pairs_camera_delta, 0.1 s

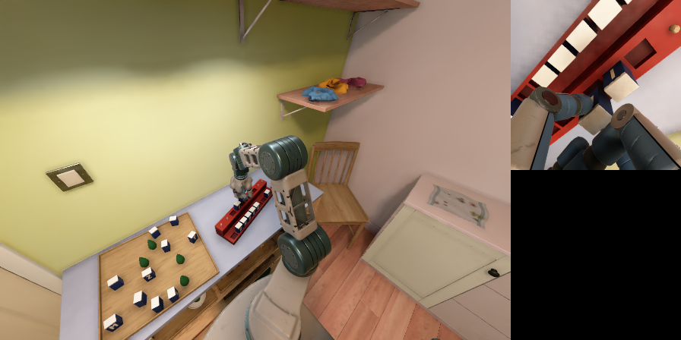R -70 134 878, -3 68 73, -84 -41 36, 19, tips 0 -18 158, -23 0 98, 0 20 158, -21 0 125. Base. Camera 1576, 0 -79 -62

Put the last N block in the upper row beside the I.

position x=+0 y=+8 z=+4 rotation rx=+0.1 ry=-0.1 rz=+0.1 grip=-15 thumb thumb_x=+0 thumb_y=+8 thumb_z=-4 index index_x=+0 index_y=+0 index_z=+0 middle middle_x=+0 middle_y=-13 middle_z=-7 ring ring_x=+0 ring_y=+0 ring_z=+0 | base forward=+0 left=+0 turn_left=+0.0
